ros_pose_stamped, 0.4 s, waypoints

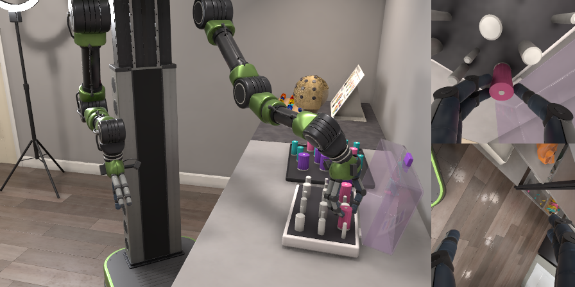R 335 -219 32, 49 0 -87, 87 0 49, 126, tips 0 -75 146, 12 74 147, -12 74 147. L 764 310 99, 21 -2 -98, 10 99 0, 30, tips 0 23 145, 12 -24 147, -12 -23 147. Base. Camera 1506 -439 636, -85 40 -33, 43 90 0
right_pose: {position: {x: 0.3349, y: -0.2193, z: 0.0321}, orientation: {x: 0.685, y: 0.682, z: 0.182, w: 0.180}}
right_gripper: {position: 0.1261}
right_thumb: {thumb_x: 0.0000, thumb_y: -0.0749, thumb_z: 0.1456}
right_index: {index_x: 0.0115, index_y: 0.0737, index_z: 0.1467}
right_middle: {middle_x: -0.0115, middle_y: 0.0737, middle_z: 0.1467}
left_pose: {position: {x: 0.7639, y: 0.3101, z: 0.0992}, orientation: {x: 0.051, y: 0.993, z: -0.006, w: 0.105}}
left_gripper: {position: 0.0300}
left_thumb: {thumb_x: 0.0000, thumb_y: 0.0235, thumb_z: 0.1454}
left_index: {index_x: 0.0115, index_y: -0.0241, index_z: 0.1467}
left_middle: {middle_x: -0.0115, middle_y: -0.0232, middle_z: 0.1466}
base: {forward: 0.0000, left: 0.0000, turn_left: 0.000}

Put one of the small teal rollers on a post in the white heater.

right_pose: {position: {x: 0.3349, y: -0.2193, z: 0.0322}, orientation: {x: 0.685, y: 0.682, z: 0.182, w: 0.180}}
right_index: {index_x: 0.0115, index_y: 0.0736, index_z: 0.1468}
right_middle: {middle_x: -0.0115, middle_y: 0.0736, middle_z: 0.1468}
left_pose: {position: {x: 0.7294, y: 0.3393, z: 0.1280}, orientation: {x: 0.030, y: 0.995, z: -0.010, w: 0.095}}
left_gripper: {position: 0.0352}
left_thumb: {thumb_x: 0.0000, thumb_y: 0.0270, thumb_z: 0.1454}
left_index: {index_x: 0.0115, index_y: -0.0259, index_z: 0.1466}
left_middle: {middle_x: -0.0115, middle_y: -0.0250, middle_z: 0.1465}
base: {forward: -0.0001, left: 0.0000, turn_left: 0.000}
